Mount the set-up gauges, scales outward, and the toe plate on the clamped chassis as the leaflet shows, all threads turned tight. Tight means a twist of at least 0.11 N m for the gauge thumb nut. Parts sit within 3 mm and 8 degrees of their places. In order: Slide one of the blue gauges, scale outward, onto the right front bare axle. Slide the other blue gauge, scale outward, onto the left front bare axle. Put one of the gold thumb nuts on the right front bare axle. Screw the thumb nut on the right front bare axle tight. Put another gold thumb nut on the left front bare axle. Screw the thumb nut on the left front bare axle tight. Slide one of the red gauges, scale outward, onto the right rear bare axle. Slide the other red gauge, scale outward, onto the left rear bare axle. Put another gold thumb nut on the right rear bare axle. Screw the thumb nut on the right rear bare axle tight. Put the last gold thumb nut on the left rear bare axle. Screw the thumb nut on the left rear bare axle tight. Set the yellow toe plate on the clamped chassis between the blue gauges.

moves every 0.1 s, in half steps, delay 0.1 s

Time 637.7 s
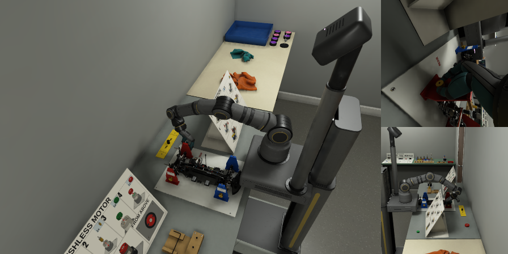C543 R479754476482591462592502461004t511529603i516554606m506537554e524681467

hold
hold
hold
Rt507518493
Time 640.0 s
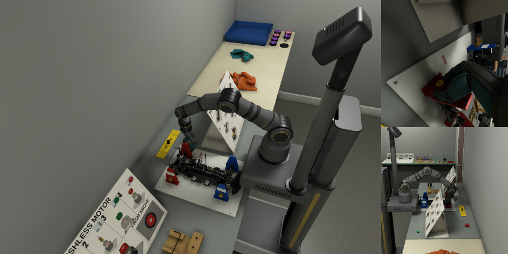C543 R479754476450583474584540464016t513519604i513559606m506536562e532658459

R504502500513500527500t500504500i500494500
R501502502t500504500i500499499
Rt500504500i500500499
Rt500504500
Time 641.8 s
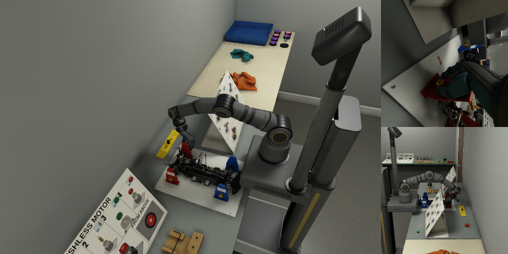C543 R478754476478590463592506461003t513530604i521554606m506536554e525676465

R499500503489498476500t502505498i498494498m500500501
Rt501499500i501500500
Rt501499500i501501500
Rt501498500i501501500
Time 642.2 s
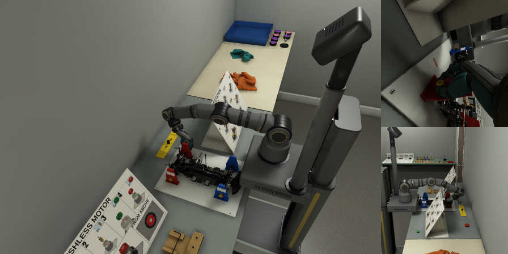C543 R478754476488590459592495461006t513528604i521555606m506536555e524686469

Rt501498500i501502500
Rt500494500i498505500m500500502
Rt500494500i498504500
Ri496502500m500500504
Ri496500500m500500504
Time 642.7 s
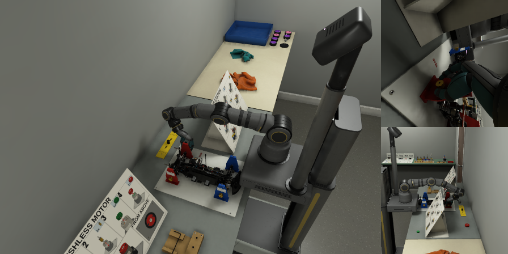C543 R479754476488590459592495462014t513522604i520560606m506536556e524686469

R501498502501500502500m500500504
R503498501504500509500t499499500i496500499m500500503
R506498499509500520500
R510498498516500539500i497500500
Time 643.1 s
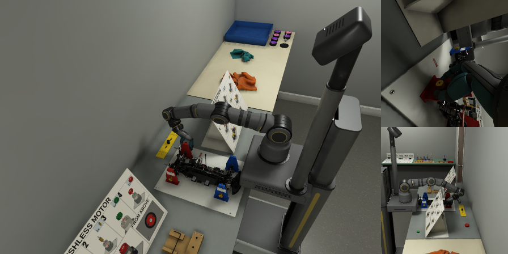C543 R479754476485590460592498461016t513520604i515560605m506536561e524681467

R513500498524500555500t500499501
R513500498528500569500i499500500
R512502497529500570500t500502501i500497500m499500501
R510502498526500561500t500506500i500494500
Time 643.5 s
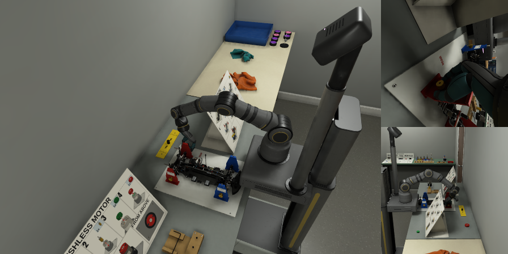C543 R479754476459586470588529463017t513519605i513560606m506536562e529663461

R508504498521502545500t500506500i500494500
R504504500514502524500t500506500i500494500
Rt500505500i500499500
R498500501502500504500t500505499
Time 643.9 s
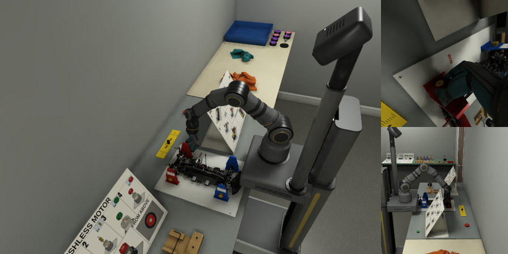C543 R480754476434573481574559469008t513525605i513555606m505536562e538651457

Ri501492498
R501500502t501512496i502483495m500500498
Rt502519493i504476491m501500497
Rt502522491i504475489
